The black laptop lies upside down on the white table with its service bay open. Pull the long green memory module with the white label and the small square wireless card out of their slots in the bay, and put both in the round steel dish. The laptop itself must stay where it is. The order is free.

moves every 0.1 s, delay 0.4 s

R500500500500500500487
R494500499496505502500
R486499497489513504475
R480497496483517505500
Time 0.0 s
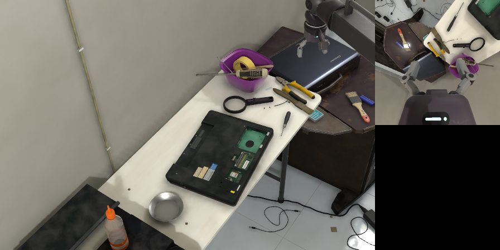C545 R578751573500600500401500484070e589703551

R479495495482518505481
R480493495482517504500
R480490495481516503500
R481488497480515502500
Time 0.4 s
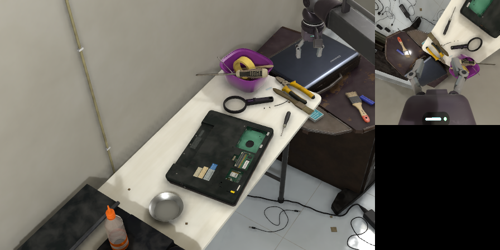C545 R573751572495599486400495500045e586703556

R482487498480514501500
R488489498486510500500
R494495499493504500500
R499498499
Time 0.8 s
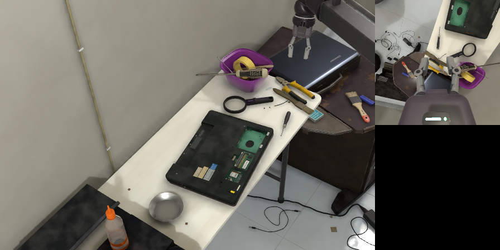C545 R564747570486591462403496526036e582703566

hold
hold
R500501501
R500505501e501505500
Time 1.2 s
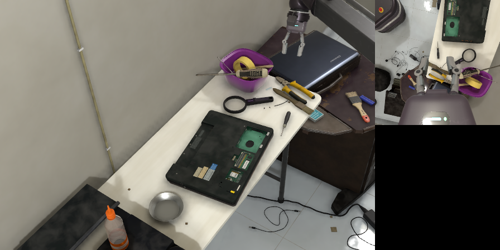C545 R561744569483586451406501534036e581703570

R500510500e501510499
R500515500e501515499
R500520500e500519499
R500524500e500522498
R500528500e500523497
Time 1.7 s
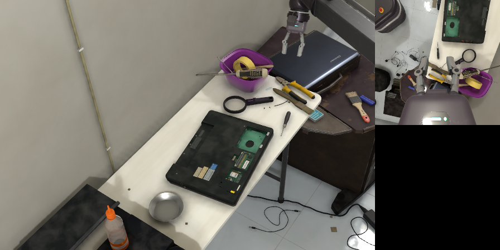C545 R561746569483586451406500534036e581705571

R500529500e499522496
R500527500e500522498
R500528500e500522499
R500527500e501522499
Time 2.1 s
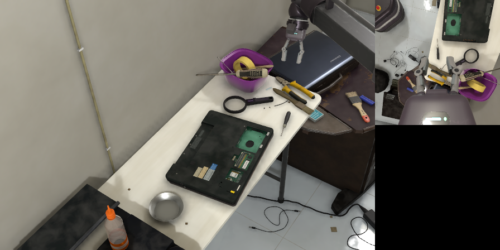C545 R561755569483586452406500534036e581714570

R500527500e501522499
R500528500e501522499
R501528500e501522499
R500528500e501522499
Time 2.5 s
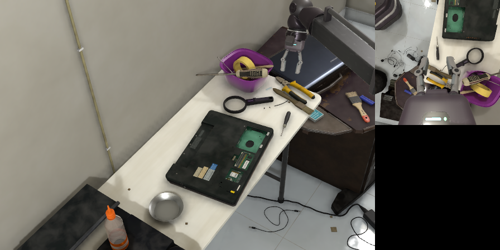C545 R561765569483587453406500534036e581724570

R500527500e500522499
R500527500e500522499
R500528500e500522499
R500527500e501522499
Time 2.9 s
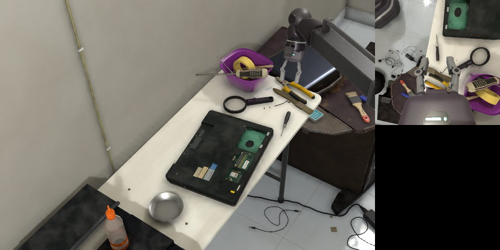C545 R561775569483587453406500534036e581734570

R500527500e501522499
R500527500e501522499
R500527500e500522499
R500527500e501522499
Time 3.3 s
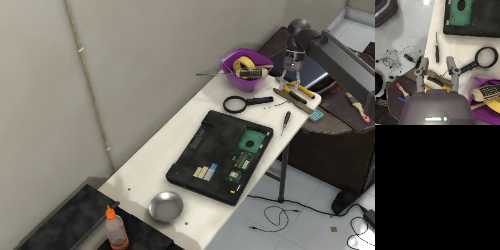C545 R561784569483587453406500534036e581741570

R500526500e501522500
R500524500e501522501
R500520500e501521502
R500514500e501515501
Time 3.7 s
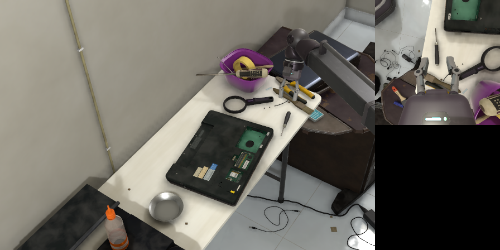C545 R561794569483587453406500534036e581751570

R500507500e501507500
R500501500
hold
hold
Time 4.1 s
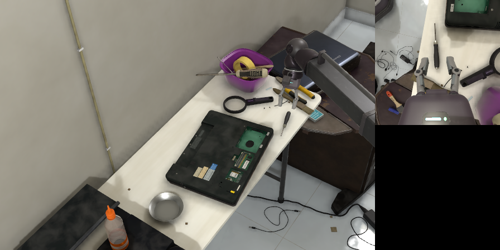C545 R561804569483586451406500534036e581763570

hold
R499499493
R499499487500501501500
R499499489
R500500496
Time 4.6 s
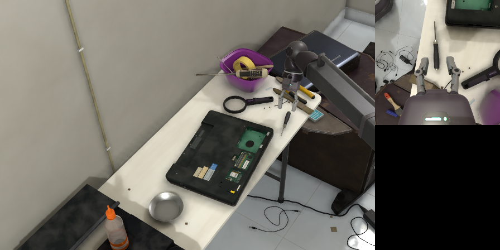C545 R561805569483586451406500534036e581763570

hold
hold
hold
R501505500e500506501
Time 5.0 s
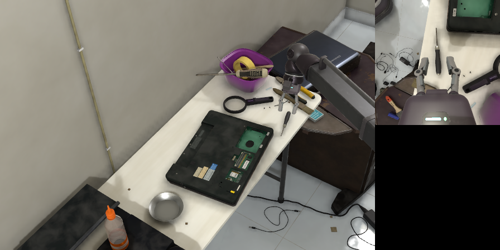C545 R560805565481586452406500535036e581763567

R500513500e500514501
R500521500e500520500
R500522500e500522501
R500518500e500518501
R500509500e500509501
hold
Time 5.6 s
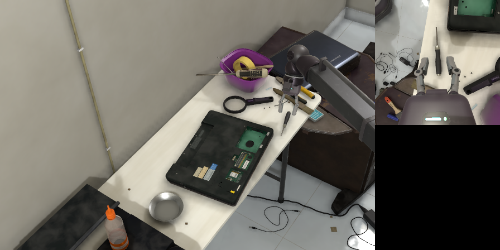C545 R561808565481585452406500535036e581768567

hold
hold
hold
hold
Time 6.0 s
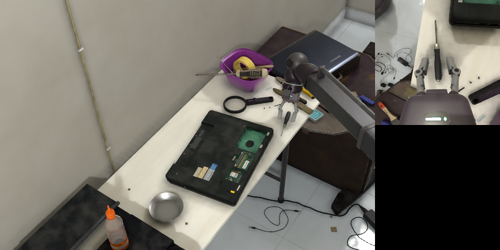C545 R561814565481585451406500535036e581773567

hold
R500501500
R500503500
R500504500
R500504500
R500504500
R500504500
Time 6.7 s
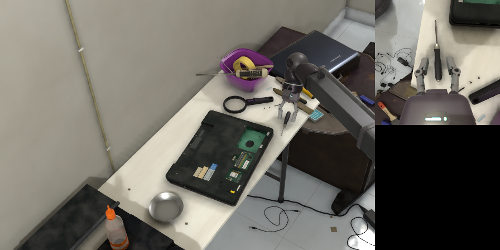C545 R561815565481585452406500535036e581773567

R500500500
hold
hold
hold
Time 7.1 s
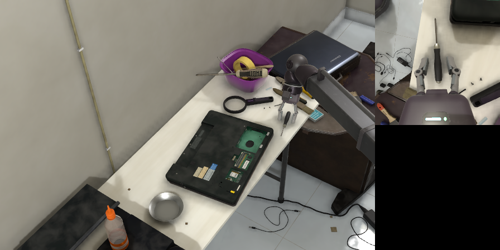C545 R561816565482585451406500535036e581775567

hold
R500499500499500500500
R500498500498499501464
R500498500
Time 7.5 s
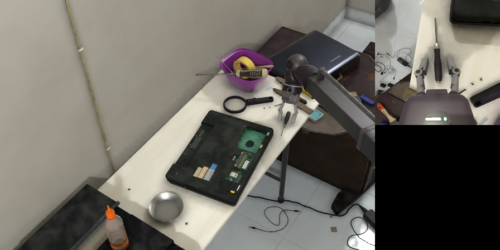C545 R561816565482585451406500535036e581774567

hold
hold
hold
hold
hold
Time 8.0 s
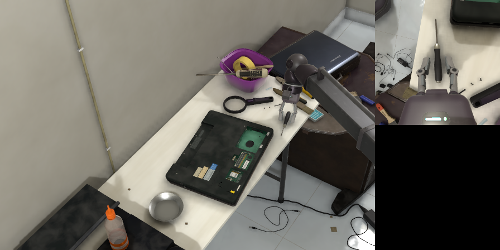C545 R561816565481584450406500534025e581774568

hold
R500497500
R500492500e500492500
R500484500e500485500
R500476500e500480502
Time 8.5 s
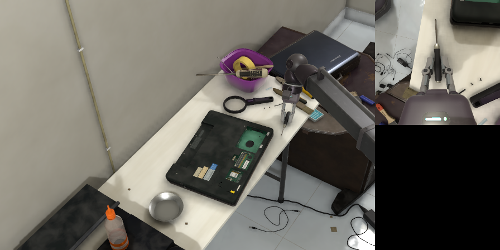C545 R561816565481584450406500534014e581774568

R500471500e501477503
R500471500e501477503
R500472500e500478502
R500473500e500478501
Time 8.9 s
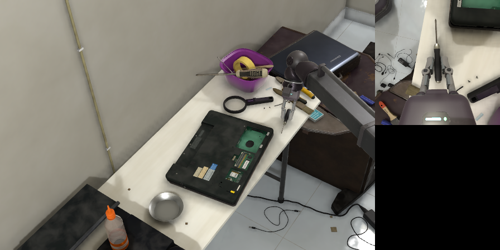C545 R561810565481584449406500534014e581769568

R500474500e500478500
R500478500e499478498
R500487500e499485498
hold
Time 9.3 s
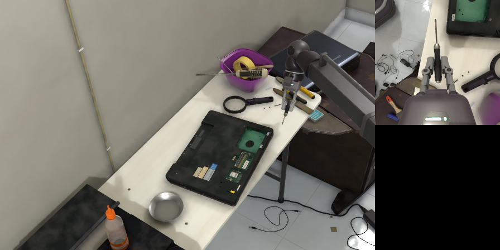C545 R561799565481583448406500534014e582758568

R500501500
hold
hold
R497501498501500499500
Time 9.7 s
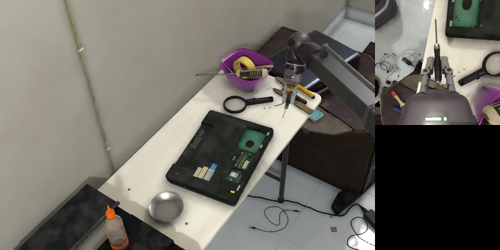C545 R561793565481584450406500534014e581752568

R479505488505498497500
R460509477511496495500
R450511471514494494500
R451510470515494495500
R453510470515494496500
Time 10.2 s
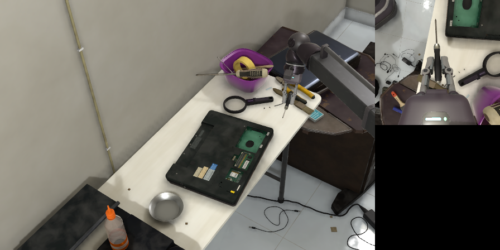C545 R559794564482585451406500534014e578752565

R457508471514494497500
R474504482508496498500
R491501494503498499500
hold
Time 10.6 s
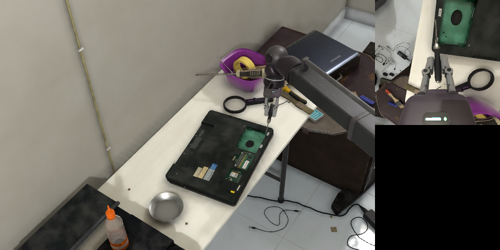C545 R540798551492594468403501526014e556752544

hold
R502499500
R504499500
hold
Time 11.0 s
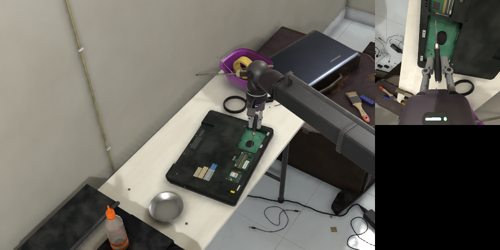C545 R531800545496597478402500521014e549752536

R501500500
hold
hold
R500503500
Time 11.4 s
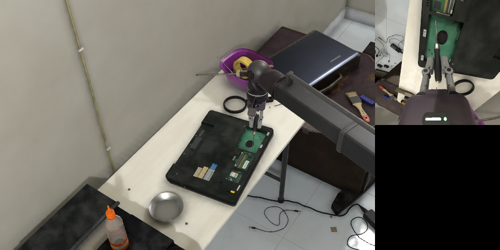C545 R532800545495597478402500521014e550752536

R500509500e500509500
R500515500e501515500
R500517500e501517500
R500512500e500512500
hold
